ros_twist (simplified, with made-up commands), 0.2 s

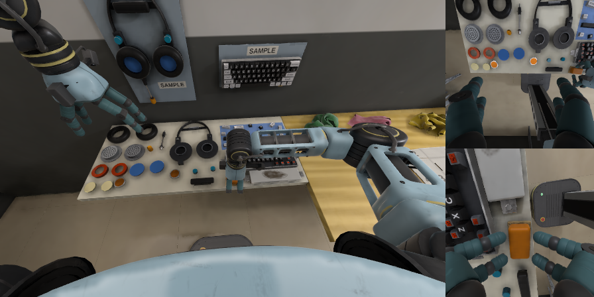R 351 -65 22, 0 0 -100, -99 13 0, 34, tips 19 -25 110, 19 25 110, -19 25 110, -19 -25 110. L 396 240 302, 0 0 -100, 0 -100 0, 112, tips 19 66 131, 19 -66 131, -19 -66 131, -19 66 131. Camera 125 -5 558, 57 -5 -82, -8 -100 0

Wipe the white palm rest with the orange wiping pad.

right_twist: {linear: {x: 0.001, y: 0.002, z: -0.039}, angular: {x: 0.00, y: 0.00, z: 0.00}}
right_gripper: {position: 0.026}
right_thumb: {thumb_x: 0.000, thumb_y: 0.010, thumb_z: -0.002}
right_index: {index_x: 0.000, index_y: -0.011, index_z: -0.002}
right_middle: {middle_x: 0.000, middle_y: -0.011, middle_z: -0.002}
right_ring: {ring_x: 0.000, ring_y: 0.011, ring_z: -0.003}
left_twist: {linear: {x: 0.000, y: 0.000, z: 0.000}, angular: {x: 0.00, y: 0.00, z: 0.00}}
left_gripper: {position: 0.112}
left_thumb: {thumb_x: 0.000, thumb_y: 0.000, thumb_z: 0.000}
left_index: {index_x: 0.000, index_y: 0.000, index_z: 0.000}
left_middle: {middle_x: 0.000, middle_y: 0.000, middle_z: 0.000}
left_ring: {ring_x: 0.000, ring_y: 0.000, ring_z: 0.000}
